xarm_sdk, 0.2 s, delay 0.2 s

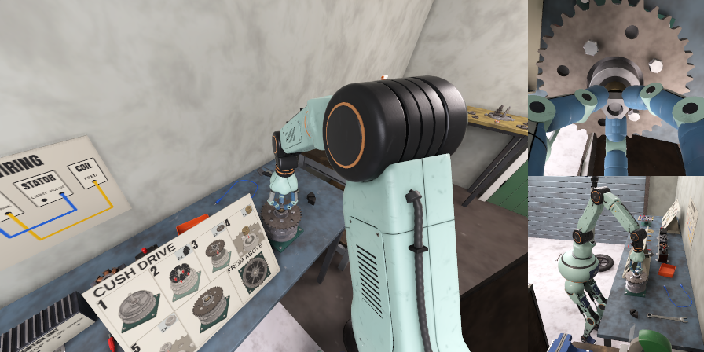R 456 -114 1008, 1 0 -100, 3 -100 0, 14, tips 0 -15 146, 12 7 146, -13 8 147. Base. Camera 49 171 1534, 69 -36 -63, -46 -89 0
arm.set_servo_cartesian([456.3, -113.8, 1008.1, 179.9, -0.4, 2.0])
arm.set_gripper_position(82)
arm.move_thumb(0.0, -15.2, 146.3)
arm.move_index(12.4, 7.1, 146.0)
arm.move_middle(-13.0, 7.6, 146.5)
base.move(0.0, 0.0, 0.0)

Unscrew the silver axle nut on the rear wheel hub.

arm.set_servo_cartesian([455.8, -114.7, 1009.3, 179.9, -0.4, 53.1])
arm.set_gripper_position(0)
arm.move_thumb(0.0, -3.6, 140.3)
arm.move_index(-1.6, -1.0, 137.9)
arm.move_middle(2.0, -1.5, 137.4)
base.move(-0.2, 0.0, 0.0)
